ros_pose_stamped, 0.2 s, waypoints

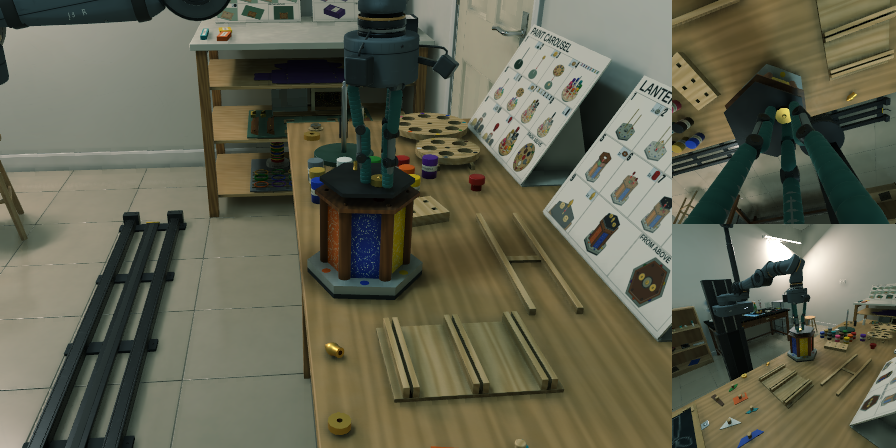R 720 132 1005, 2 0 -100, 40 -91 1, 24. Base. Camera 569 -766 1360, 9 90 -43, 100 -10 0
pose: {position: {x: 0.7200, y: 0.1324, z: 1.0055}, orientation: {x: 0.978, y: 0.207, z: 0.010, w: 0.003}}
gripper: {position: 0.0243}
base: {forward: 0.0000, left: 0.0000, turn_left: 0.000}

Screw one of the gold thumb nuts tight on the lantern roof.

pose: {position: {x: 0.7201, y: 0.1335, z: 1.0015}, orientation: {x: 0.987, y: 0.160, z: 0.006, w: 0.001}}
gripper: {position: 0.0118}
base: {forward: 0.0000, left: 0.0001, turn_left: 0.000}
